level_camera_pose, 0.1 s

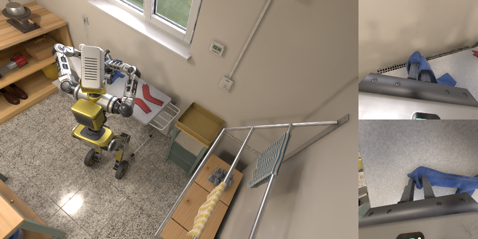R -397 1301 1277, 0 100 0, 13 0 99, 22. L -358 1237 1483, 76 45 47, 48 10 -87, 4. Base. Camera 2195, 14 80 58, 98 -18 0
R401825569500600500513500599022 L410809621576545547548510413004 B500500500

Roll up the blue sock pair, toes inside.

R401825568500600500513500599031 L410809621576545547548510413000
